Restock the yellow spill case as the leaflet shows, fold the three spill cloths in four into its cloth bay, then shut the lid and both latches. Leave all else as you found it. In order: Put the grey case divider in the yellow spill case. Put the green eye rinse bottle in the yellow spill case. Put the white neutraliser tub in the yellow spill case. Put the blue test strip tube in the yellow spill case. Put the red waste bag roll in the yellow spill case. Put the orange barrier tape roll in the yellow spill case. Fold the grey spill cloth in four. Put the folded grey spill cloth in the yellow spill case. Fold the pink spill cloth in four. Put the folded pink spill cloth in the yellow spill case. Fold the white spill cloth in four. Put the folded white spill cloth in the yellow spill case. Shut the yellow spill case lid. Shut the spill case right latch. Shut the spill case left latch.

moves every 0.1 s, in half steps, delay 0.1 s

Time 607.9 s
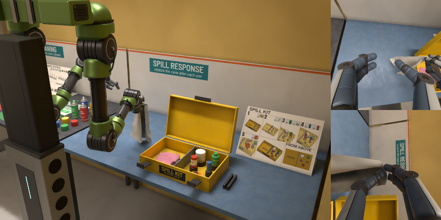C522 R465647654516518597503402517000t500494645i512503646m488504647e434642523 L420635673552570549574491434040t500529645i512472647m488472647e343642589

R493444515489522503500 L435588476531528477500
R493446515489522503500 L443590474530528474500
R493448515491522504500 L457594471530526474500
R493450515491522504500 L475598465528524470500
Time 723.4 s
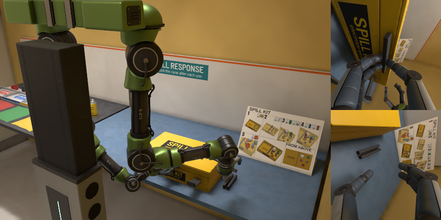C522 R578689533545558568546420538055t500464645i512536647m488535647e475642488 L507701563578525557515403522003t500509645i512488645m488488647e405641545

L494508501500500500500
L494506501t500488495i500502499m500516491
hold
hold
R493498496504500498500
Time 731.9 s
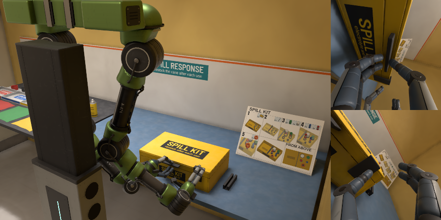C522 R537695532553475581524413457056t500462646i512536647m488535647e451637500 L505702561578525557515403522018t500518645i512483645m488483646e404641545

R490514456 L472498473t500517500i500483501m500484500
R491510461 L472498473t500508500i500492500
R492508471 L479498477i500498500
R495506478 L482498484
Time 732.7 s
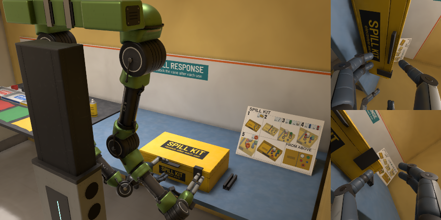C522 R535698523553475581524413457056t500463646i512536647m488535647e458638505 L499702556578525557515403522056t500537645i512464646m488465647e400642545

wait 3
L503500499
R500500500
L503500499
hold
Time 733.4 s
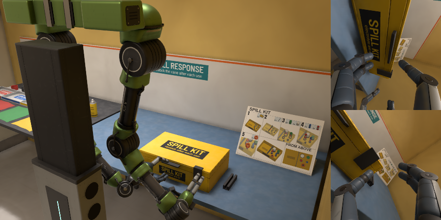C522 R535698523553475581524413457056t500463646i512536647m488535647e458638505 L499702555578525557515403522056t500537645i512464646m488465647e401642545

R498500499
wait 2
L491500504
L483502508499500502500
L472504515496500502500
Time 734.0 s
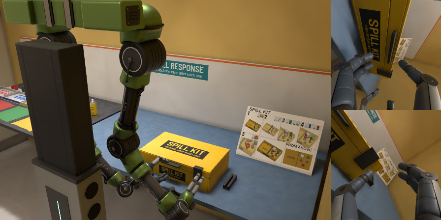C522 R535698523553475581524413457056t500463646i512536647m488535647e458638505 L499702556578525557515403522056t500537645i512464646m488465647e400642545

L461506520493500503500
L449510529492500505500
L440512538490500505500
L435516544489500507500
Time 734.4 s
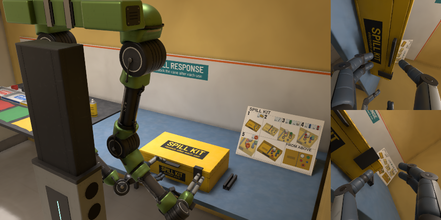C522 R535698523553475581524413457056t500463646i512536647m488535647e458638505 L493703559578528556517405525056t500537645i512464646m488465647e391642549

L433516546489500507500
L435516547491500506500
L436514545491500506500
L439510544
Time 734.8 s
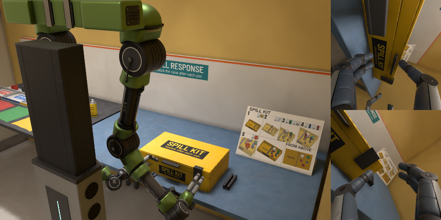C522 R535698523553475581524413457056t500463646i512536647m488535647e458638505 L483706566577534554520407530056t500537645i512464646m488465647e380642554

L442506544493500503500
L446504541496500502500
L450502537
L456500532
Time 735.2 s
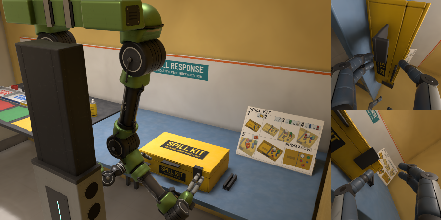C522 R535698523553475581524413457056t500463646i512536647m488535647e458638505 L474707573576538553522408533056t500537645i512464646m488465647e371640556

L462500526
L471498520
L479498515
hold
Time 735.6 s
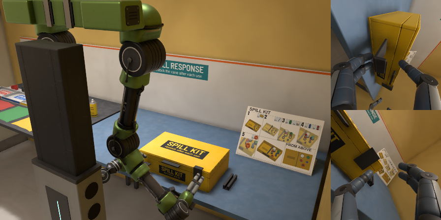C522 R535698523553475581524413457056t500463646i512536647m488535647e458638505 L469707577576538553522409534056t500537645i512464646m488465647e366639556

hold
L497500501
hold
hold
L498498499
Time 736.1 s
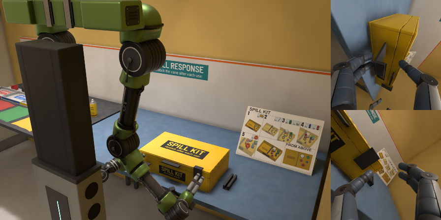C522 R535698523553475581524413457056t500463646i512536647m488535647e458638505 L468707578576538553522408533056t500537645i512464646m488465647e365639556

L499494497
L498490496
L499486494
L498480496
L499476497
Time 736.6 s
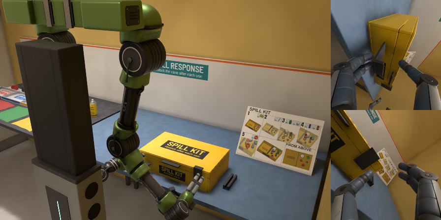C522 R535698523553475581524413457056t500463646i512536647m488535647e458638505 L467706577576538553522408534056t500537645i512464646m488465647e364638557

L500474500
L501472503
L502472504
L506472506
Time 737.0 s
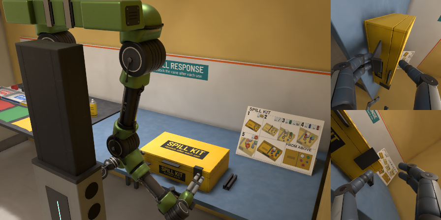C522 R535698523553475581524413457056t500463646i512536647m488535647e458638505 L467702578576538553523409534057t500537645i512464647m488463647e361637557

L506474509
L505474510
L507476511
L509476513i500502500
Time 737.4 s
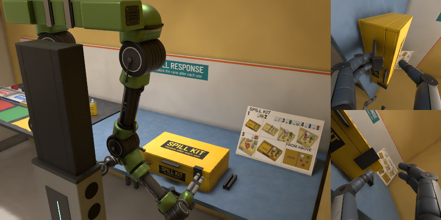C522 R535698523553475581524413457056t500463646i512536647m488535647e458638505 L468698579576538553522409534057t500537645i512463647m488464647e358637556

L510478514i500503500
L510480514
L511480516i500504500
L511482516
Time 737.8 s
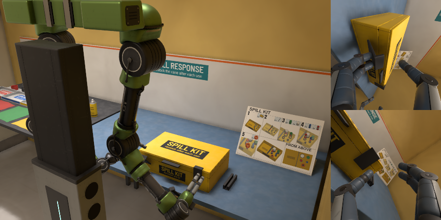C522 R535698523553475581524413457056t500463646i512536647m488535647e458638505 L470695581576538553522409534057t500537645i512462647m488464646e357636554

L512484519
L513486517i500504499
L512488519i500504499
L512490519i500504499
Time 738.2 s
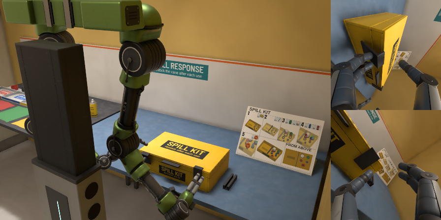C522 R535698523553475581524413457056t500463646i512536647m488535647e458638505 L472693584576538553522409534056t500537645i512464647m488464646e356636551

L511492516
L510494514i500501500
L508496510i500498500
L506498506i500498501
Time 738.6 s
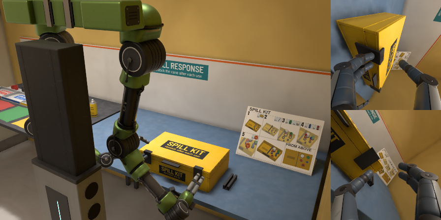C522 R535698523553475581524413457056t500463646i512536647m488535647e458638505 L473692587576538553522409534055t500537645i512466646m488464646e357636549

R500500500 L506500506i500499501
hold
hold
hold
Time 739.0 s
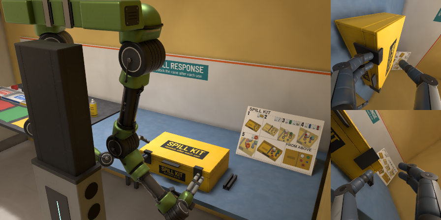C522 R535698523553475581524413457056t500463646i512536647m488535647e458638505 L473691587576539553523409534056t500537645i512464646m488464646e357636549

R503500499t500492500i500508500m500509500 L502502501t500508500i500490501m500491500
R504500498t500484500i500517500m500517500 L498502496t500517500i500479501m500483500
R504500493t500476500i500524500m500524500 L495502490t500523500i500469499m500476500
R505498489 L486500481t500518500i500481499
R506498483i500511499 L478498474500500500500i500492499
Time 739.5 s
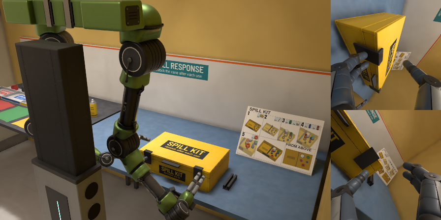C522 R536698523553475581524413457092t500445646i512554648m488554647e459638505 L473691586576538553522409534094t500555646i512441647m488446647e357636550

R508496479 L471498470i500501500
R511496479 L467498470
R511498479 L464498470
R511498479 L463496472
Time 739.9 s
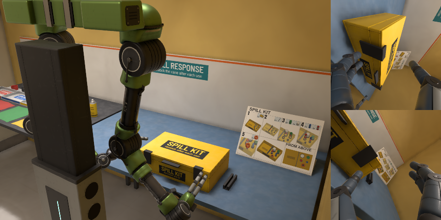C522 R537698520553475581524413457105t500438646i512560647m488560647e461639505 L469691582576538553522409534105t500562646i512439646m488440647e354635555

R511498479 L460496473
R511498479 L459494474
R512496477 L456494477
R512496477 L453494477
